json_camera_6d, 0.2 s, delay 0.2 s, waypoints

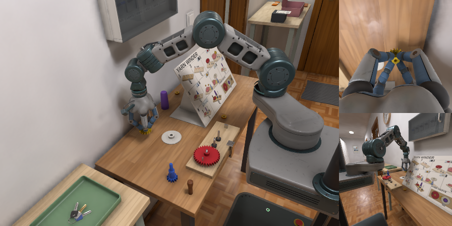R -104 53 1054, 6 80 60, -21 -58 79, 15, tips 0 -17 156, 18 0 157, 0 17 157, -17 0 157. Base. Camera 1500, -7 -80 -60
{"arm": {"position": [-0.104, 0.053, 1.054], "rotation": [-0.975, 0.180, -0.133, -0.214, -0.578, 0.788], "gripper": 0.015, "thumb": [0.000, -0.017, 0.156], "index": [0.018, 0.000, 0.157], "middle": [0.000, 0.017, 0.157], "ring": [-0.017, 0.000, 0.157]}, "base": [0.000, 0.000, 0.000]}

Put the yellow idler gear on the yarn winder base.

{"arm": {"position": [-0.012, 0.049, 1.015], "rotation": [-0.967, 0.199, -0.159, -0.246, -0.565, 0.788], "gripper": 0.001, "thumb": [0.000, -0.004, 0.150], "index": [-0.004, 0.000, 0.145], "middle": [0.000, -0.004, 0.145], "ring": [0.005, 0.000, 0.145]}, "base": [0.000, 0.000, 0.000]}
